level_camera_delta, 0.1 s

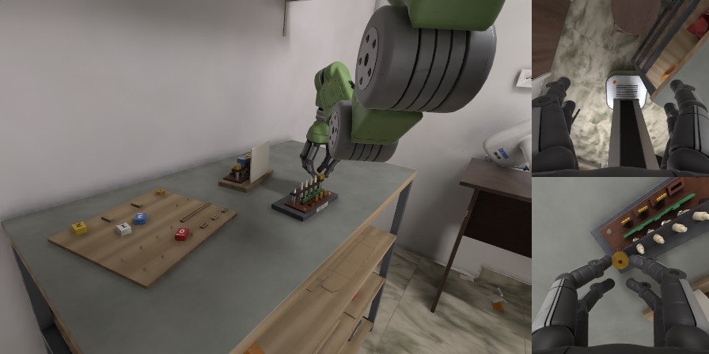R 168 283 771, -2 100 5, -93 0 -36, 19, tips 18 -17 147, 18 18 147, -18 16 147, -18 -16 147. L -255 166 66, 0 100 0, 16 0 99, 126, tips 18 74 147, 18 -74 147, -18 -74 147, -18 74 147. Base. Camera 357, 2 37 93, 100 -6 0

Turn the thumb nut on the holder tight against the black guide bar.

R502501500501517500483t500513494i500480491m500482491r500518491 L500500500500500500500 B500500500
